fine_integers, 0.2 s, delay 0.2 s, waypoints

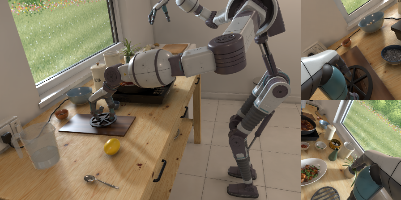R 682 -366 1214, 0 -1 -100, 82 58 -1, 119, tips 21 -14 152, 30 130 154, 6 130 155. L 692 663 928, 0 0 -100, -100 -6 0, 32, tips 21 -22 153, 22 -94 154, 9 -54 93. Base. Camera 122 1514 1461, 32 -84 -43, -95 -31 -10
68153,-36569,121445,-14479,-27875,95,11900,2134,-1365,15189,2991,12962,15359,578,13028,15450,69238,66275,92789,22840,-21496,5,3189,2097,-2187,15301,2179,-9415,15443,865,-5417,9323,0,0,0

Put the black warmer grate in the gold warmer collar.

68144,-36593,121409,-14479,-27861,67,11900,2124,-1353,15192,2996,12954,15362,572,13022,15453,69230,66294,92155,22853,-21503,6,3244,2111,-2112,15310,2174,-9435,15445,859,-5465,9312,-64,-65,-2
